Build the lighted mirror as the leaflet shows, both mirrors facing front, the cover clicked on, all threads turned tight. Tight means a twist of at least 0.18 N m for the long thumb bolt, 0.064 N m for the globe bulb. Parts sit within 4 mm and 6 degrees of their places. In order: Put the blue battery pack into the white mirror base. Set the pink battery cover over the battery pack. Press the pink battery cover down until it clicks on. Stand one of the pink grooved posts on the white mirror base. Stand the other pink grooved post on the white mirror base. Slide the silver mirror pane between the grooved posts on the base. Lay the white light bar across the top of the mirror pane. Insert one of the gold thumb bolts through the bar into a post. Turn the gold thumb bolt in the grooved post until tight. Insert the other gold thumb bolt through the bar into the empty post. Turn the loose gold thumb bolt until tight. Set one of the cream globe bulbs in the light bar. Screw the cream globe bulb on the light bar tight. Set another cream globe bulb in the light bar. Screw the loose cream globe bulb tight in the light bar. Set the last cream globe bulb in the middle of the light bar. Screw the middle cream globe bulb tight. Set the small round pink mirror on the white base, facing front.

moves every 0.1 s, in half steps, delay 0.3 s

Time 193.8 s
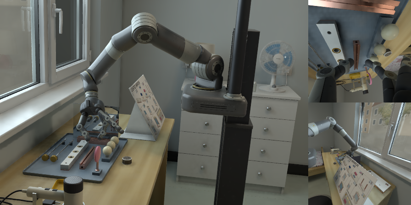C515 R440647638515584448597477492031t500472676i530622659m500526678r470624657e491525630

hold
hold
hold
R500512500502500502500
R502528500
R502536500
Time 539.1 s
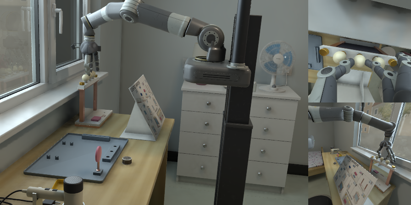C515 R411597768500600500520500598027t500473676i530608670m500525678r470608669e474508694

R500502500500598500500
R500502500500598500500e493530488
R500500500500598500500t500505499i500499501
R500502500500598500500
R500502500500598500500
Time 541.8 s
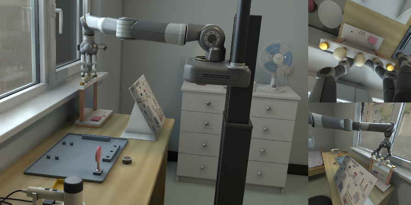C515 R411596767500600500529500404038t500468676i530609669m500530678r470609669e470528688

R500498500500402500500i500505496
R500500500500402500500r500502498e502480506
R500500500500402500500
R500500500500402500500
R502498500500404500500r500503497
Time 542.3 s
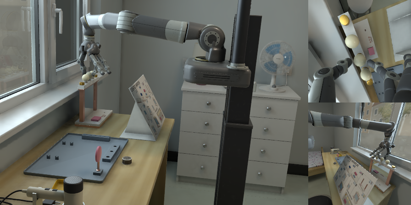C515 R411596768500600500594500466043t500466676i530623658m500532678r470624657e471520689

R502498500500404500500
R500500500500402500500e506480506
R500500500500402500500
R500500498500402500500
R500498500500402500500r500504496
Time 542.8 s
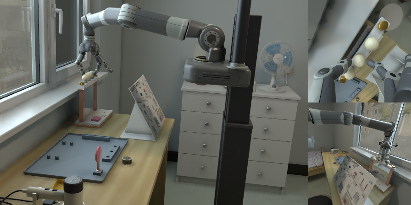C515 R411596768500600500582500557043t500466676i530624657m500532678r470622660e472513691

R500498500500402500500
R500500500500402500500e509480510
R500500500500402500500
R502500500500404500500
R500498500500404500500i500501499
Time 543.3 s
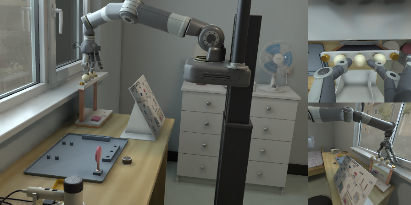C515 R411596767500600500502500600043t500466676i530624657m500532678r470622660e475506695

R500500500500402500500e509484514
R500498500500402500500
R500500500500406500500
R500500502500424500500
R500500500500446500500
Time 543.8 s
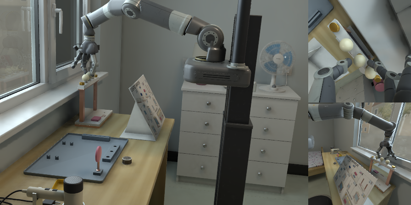C515 R411596767500600500420500559043t500466676i530625657m500532678r470622660e478501699

R500500500500472500500
R500498498500492500500
hold
hold
Rt500505500m500495500r500503497
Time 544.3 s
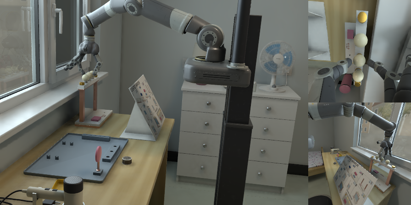C515 R411596767500600500401500510043t500466676i530625656m500532678r470622660e479499702

R500502500500502500500t500506500m500494500
Rm500494500
R500500500500502500500t500506500m500494500
R500500500t500506500m500494500
R500502500500504500500t500506500m500494500
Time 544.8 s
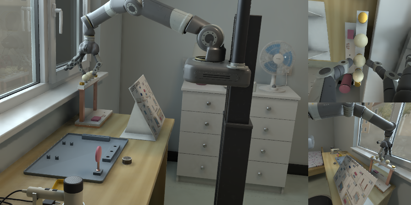C515 R411596767500600500401500511033t500470676i530625656m500527678r470621660e479499702

R500502500500522500500t500502499m500497499
R500502500500544500500t500504498i500497503m500493497r500502498
R500502500500570500500t500505498i500493506m500491497r500499501e489516483
R500502500500588500500t500506498i500493506r500497503
R500500500500596500500i500492506r500496503
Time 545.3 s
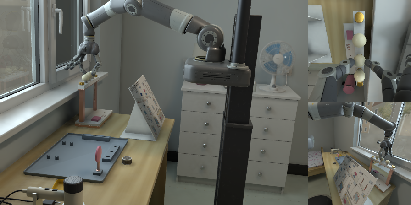C515 R411597767500600500404500529027t500473676i530625657m500524678r470621661e479499701

R500500500500598500500i500492506
R500502498500598500500i500492506r500497502e487524477
R500502498500598500500i500493505r500496503
R500502498500598500500i500495503r500495503
R500502500500598502500
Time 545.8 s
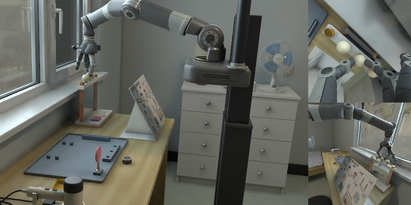C515 R411597768500600500464500593026t500474676i530613666m500523678r470615665e476505696

R500502500500596500500i500498501r500497502
R500502498500596500500i500498501r500495503e489530485
R500502498500598500500
R500502498500598500500
R498502500500598500500
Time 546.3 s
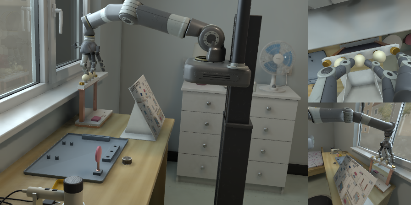C515 R411597768500600500554500584025t500474676i530607670m500523678r470609669e473511692

R498502500500598502500
R500502498500598502500
R500502498500598500500e492534494
R498502500500598500500
R498502500500598500500
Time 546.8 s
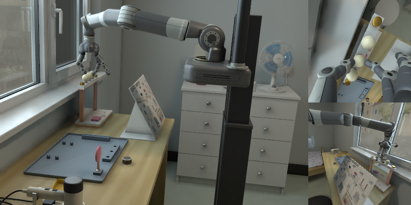C515 R411597768500600501600500504025t500475676i530606670m500524678r470606671e471518689

R498502498500596500500
R498502500500596500500
R498502500500598502500e496530500
R498502500500594502500
R500502500500576500500
